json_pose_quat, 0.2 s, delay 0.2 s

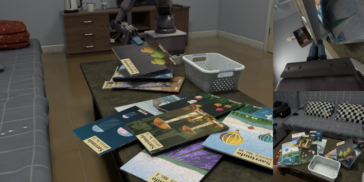R 236 -240 172, 76 46 -46, -46 -13 -88, 5. Camera 1714 -707 503, -90 27 -35, 30 95 -3
{"arm": {"position": [0.236, -0.240, 0.172], "rotation": [0.466, -0.718, 0.466, -0.225], "gripper": 0.005}}

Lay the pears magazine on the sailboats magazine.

{"arm": {"position": [0.213, -0.238, 0.123], "rotation": [0.464, -0.717, 0.468, -0.224], "gripper": 0.000}}
